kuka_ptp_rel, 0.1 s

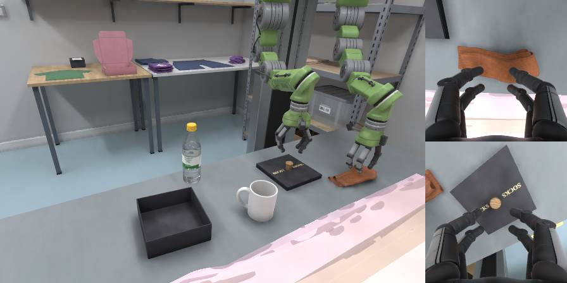R joints 8 -20 75 48 132 131 -128, 483 -259 100, -1 0 -100, -31 -95 0, 48, tips 19 -32 146, 18 32 146, -18 31 147, -18 -31 147. L joints -24 40 15 38 37 -113 -14, 603 -39 66, 0 0 -100, -26 97 0, 44, tips 18 30 146, 18 -30 146, -18 -30 146, -18 30 146. Torso joints 703. Base. Camera 1217 -775 538, -86 25 -45, 26 97 3

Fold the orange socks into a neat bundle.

R: GRIP(48.4)
L: PTP_REL {A1 0.12, A2 -0.12, A3 -0.25, A4 -0.03, A5 -0.24, A6 0.41, A7 -0.14}
L: GRIP(43.8)
